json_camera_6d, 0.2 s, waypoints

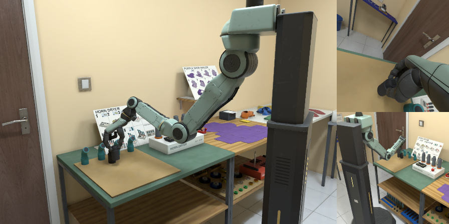R -294 192 1385, 2 98 21, -99 5 -16, 24, tips 19 35 148, 31 77 150, 7 79 150, -13 49 71. Base. Camera 584, -2 -98 -21
{"arm": {"position": [-0.294, 0.192, 1.385], "rotation": [0.164, 0.204, -0.965, -0.986, 0.055, -0.156], "gripper": 0.024, "thumb": [0.019, 0.035, 0.148], "index": [0.031, 0.077, 0.150], "middle": [0.007, 0.079, 0.150], "ring": [-0.013, 0.049, 0.071]}, "base": [0.000, 0.000, 0.000]}

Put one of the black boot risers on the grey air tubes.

{"arm": {"position": [-0.278, 0.166, 1.401], "rotation": [0.138, 0.205, -0.969, -0.990, 0.049, -0.131], "gripper": 0.009, "thumb": [0.024, 0.065, 0.138], "index": [0.028, 0.060, 0.144], "middle": [0.007, 0.062, 0.143], "ring": [-0.013, 0.050, 0.068]}, "base": [0.000, 0.000, 0.000]}
